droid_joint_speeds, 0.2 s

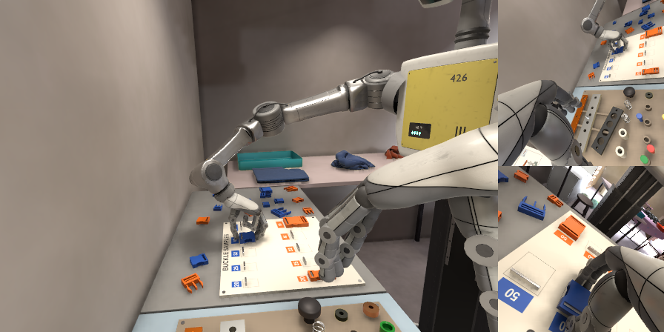R joints 69 42 -93 57 -61 89 35, 585 -222 826, 3 -1 -100, -97 23 -3, 47, tips 13 18 134, 26 81 135, 7 81 135, -11 46 60. L joints 59 85 -54 111 109 -55 -24, 602 343 1066, 0 0 -100, -50 86 0, 104, tips 9 10 133, 25 -112 135, 6 -113 135, -11 -113 131. Torso joints 752. Base. Camera 789 488 1224, -29 -93 -23, -95 30 -4

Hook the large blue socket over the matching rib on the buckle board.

[0.02, 0.02, 0.01, 0.03, 0.00, 0.01, 0.02, 0.39, -0.006, -0.029, 0.000, 0.000, 0.041, 0.000, 0.000, 0.041, 0.000, 0.000, -0.002, 0.029, 0.00, 0.00, 0.00, 0.00, 0.00, 0.00, 0.00, 0.00, 0.000, 0.000, 0.000, 0.000, 0.000, 0.000, 0.000, 0.000, 0.000, 0.000, 0.000, 0.000, 0.000, 0.000, 0.000, 0.00]
